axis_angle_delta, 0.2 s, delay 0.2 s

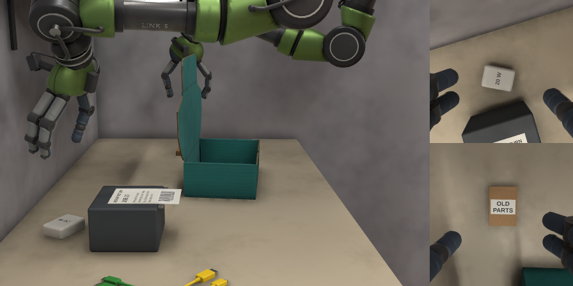R 597 -288 171, 1 -14 -99, -99 -12 0, 76, tips 0 -47 146, 12 46 146, -12 46 147. L 724 294 165, 29 -8 -95, -28 -96 0, 79, tips 0 48 146, 12 -48 147, -12 -47 147. Base. Camera 381 1118 363, 10 -97 -23, -100 -10 0

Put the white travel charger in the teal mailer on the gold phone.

right position: 0.0 0.0 -5.1; gripper: 7.6; thumb: 0.0 0.0 0.0; index: 0.0 0.0 0.1; middle: 0.0 0.0 0.0
left position: 0.0 0.0 -5.1; gripper: 7.9; thumb: 0.0 0.1 0.0; index: 0.0 -0.1 0.0; middle: 0.0 0.0 0.0
base: 0.0 0.0 0.0
